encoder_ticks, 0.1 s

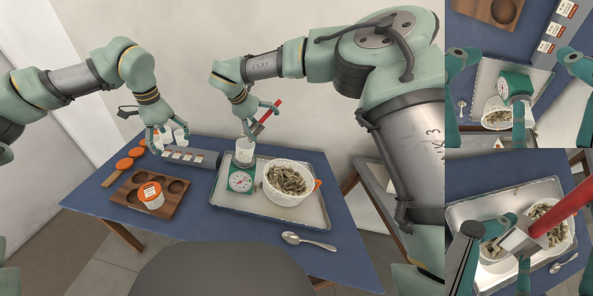R joints 122 5 -123 79 -121 109 -5, 612 -129 1076, 35 -52 -78, -84 -54 -1, 88, tips 0 -11 147, 67 40 145, -53 42 145. L joints 108 40 -87 102 -118 114 62, 514 181 1068, 16 -7 -98, 80 60 9, 96, tips 0 56 146, 48 -28 146, -49 -28 146. Torso joints 325. Base. Head 0 40. Camera 112 1 1369, 76 0 -65, 0 -100 0
3439,2104,649,2941,672,3290,1996,88,0,-11,147,67,40,145,-53,42,145,3276,2501,1056,3206,709,3346,2754,96,0,56,146,48,-28,146,-49,-28,146,325,0,0,2048,2048,2504

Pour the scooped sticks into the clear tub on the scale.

3439,2104,649,2941,672,3291,1996,74,0,12,133,66,31,146,-48,21,147,3276,2500,1056,3206,709,3346,2754,97,0,57,146,48,-28,146,-49,-28,146,325,0,0,2048,2049,2504
